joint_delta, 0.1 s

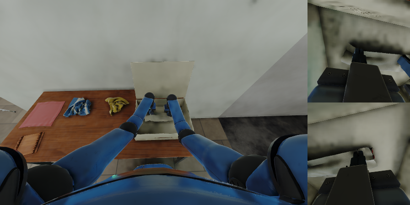R joints -6 26 61 0 -87 6, 587 -161 37, 0 0 -100, -1 -100 0, 5. L joints -22 37 46 0 -83 22, 598 7 54, 0 -1 -100, 0 -100 1, 2. Torso joints 756. Base. Camera 103 -3 874, 60 -3 -80, -4 -100 0

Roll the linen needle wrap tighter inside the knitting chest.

R497500500496500504502 L500500500497499499499 B500500500
